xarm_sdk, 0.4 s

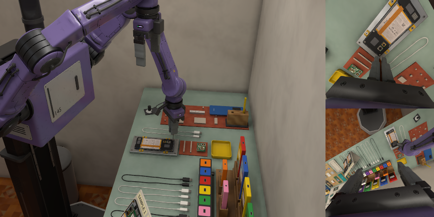R 419 59 493, 0 0 -100, 0 100 0, 94. L 434 248 73, 0 0 -100, -75 66 0, 7. Base. Camera 837 -819 955, -32 76 -56, 92 39 0
right.set_servo_cartesian([418.7, 59.4, 493.3, 179.9, 0.0, 180.0])
right.set_gripper_position(850)
left.set_servo_cartesian([433.8, 247.8, 72.8, 179.9, 0.1, -131.0])
left.set_gripper_position(67)
base.move(0.0, 0.0, 0.0)

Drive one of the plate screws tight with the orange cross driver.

right.set_servo_cartesian([419.4, 59.9, 493.2, 180.0, 0.0, 180.0])
left.set_servo_cartesian([433.9, 248.0, 71.1, 180.2, 0.1, -189.3])
left.set_gripper_position(0)
